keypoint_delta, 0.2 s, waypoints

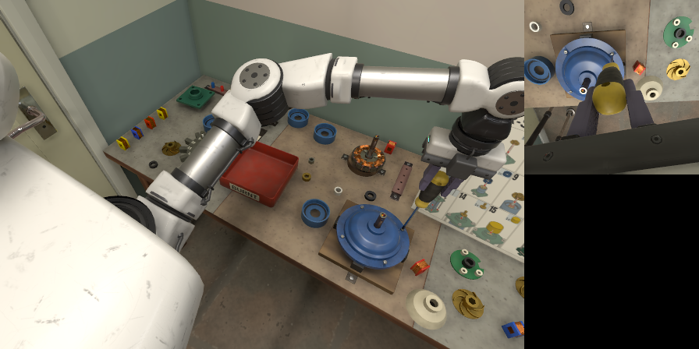R 337 465 349, -1 100 0, 92 1 -38, 30. Base. Camera 1499, 0 77 63, 100 1 0

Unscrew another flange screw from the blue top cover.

R499500501521500513479500487 B500500500
